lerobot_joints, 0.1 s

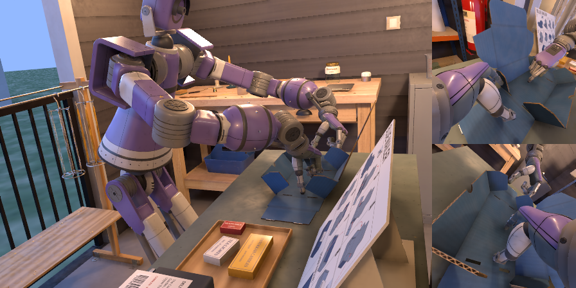R joints 88 38 -85 84 92 -46 -42, 533 -71 17, 11 -2 -99, 20 98 0, 45, tips 15 6 125, 15 87 125, 6 44 73, -10 41 64. L joints 74 43 -62 72 113 -52 -12, 546 123 55, -32 -59 -74, -87 49 -1, 49, tips 15 -3 124, 14 -91 125, 6 -44 74, -10 -40 66. Torso joints 468. Base. Camera 763 -1093 468, -43 86 -28, 90 41 -11
{"right_j1.pos": 88.2, "right_j2.pos": 37.6, "right_j3.pos": -84.5, "right_j4.pos": 84.2, "right_j5.pos": 91.7, "right_j6.pos": -45.9, "right_j7.pos": -42.5, "right_grip.pos": 46, "right_thumb_x.pos": 14.5, "right_thumb_y.pos": 6.0, "right_thumb_z.pos": 124.7, "right_index_x.pos": 14.9, "right_index_y.pos": 87.5, "right_index_z.pos": 125.3, "right_middle_x.pos": 6.5, "right_middle_y.pos": 43.6, "right_middle_z.pos": 72.7, "right_ring_x.pos": -9.8, "right_ring_y.pos": 40.6, "right_ring_z.pos": 64.4, "left_j1.pos": 73.9, "left_j2.pos": 43.4, "left_j3.pos": -61.6, "left_j4.pos": 72.4, "left_j5.pos": 113.3, "left_j6.pos": -51.6, "left_j7.pos": -11.6, "left_grip.pos": 52, "left_thumb_x.pos": 15.1, "left_thumb_y.pos": -2.7, "left_thumb_z.pos": 124.5, "left_index_x.pos": 14.2, "left_index_y.pos": -90.8, "left_index_z.pos": 125.5, "left_middle_x.pos": 6.1, "left_middle_y.pos": -43.5, "left_middle_z.pos": 74.2, "left_ring_x.pos": -10.0, "left_ring_y.pos": -40.4, "left_ring_z.pos": 65.9, "t1.pos": 468.0, "forward.pos": 0.0, "left.pos": 0.0, "turn_left.pos": 0.0}

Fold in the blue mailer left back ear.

{"right_j1.pos": 87.3, "right_j2.pos": 37.3, "right_j3.pos": -84.8, "right_j4.pos": 82.9, "right_j5.pos": 91.9, "right_j6.pos": -45.6, "right_j7.pos": -43.6, "right_grip.pos": 49, "right_thumb_x.pos": 14.4, "right_thumb_y.pos": 4.1, "right_thumb_z.pos": 124.8, "right_index_x.pos": 14.8, "right_index_y.pos": 88.7, "right_index_z.pos": 126.1, "right_middle_x.pos": 6.5, "right_middle_y.pos": 43.6, "right_middle_z.pos": 72.8, "right_ring_x.pos": -9.8, "right_ring_y.pos": 40.6, "right_ring_z.pos": 64.4, "left_j1.pos": 76.3, "left_j2.pos": 37.9, "left_j3.pos": -61.6, "left_j4.pos": 66.4, "left_j5.pos": 114.3, "left_j6.pos": -57.9, "left_j7.pos": -16.3, "left_grip.pos": 52, "left_thumb_x.pos": 14.6, "left_thumb_y.pos": -3.1, "left_thumb_z.pos": 124.5, "left_index_x.pos": 14.8, "left_index_y.pos": -90.7, "left_index_z.pos": 125.6, "left_middle_x.pos": 6.1, "left_middle_y.pos": -43.5, "left_middle_z.pos": 74.3, "left_ring_x.pos": -10.0, "left_ring_y.pos": -40.5, "left_ring_z.pos": 65.7, "t1.pos": 467.4, "forward.pos": 0.0, "left.pos": 0.0, "turn_left.pos": 0.0}
